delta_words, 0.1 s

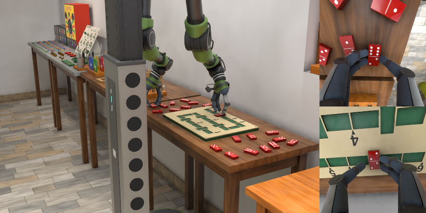R 293 604 1939, 1 100 0, -47 0 88, 33, tips 0 -25 145, 12 25 146, -12 25 147. L -48 628 2152, 0 100 0, -91 0 -40, 24, tips 0 23 146, 12 -18 147, -12 -18 147. Base. Camera 1452, -1 29 96, 100 2 0

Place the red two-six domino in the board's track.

R right 3 up 17 near 36 ccw 8 open 3t500499500i500500500m500501500 L right 28 up 31 away 3 tipaway 2 ccw 1 tipright 1 close 16t500489496i500505497m500505497 B500500500
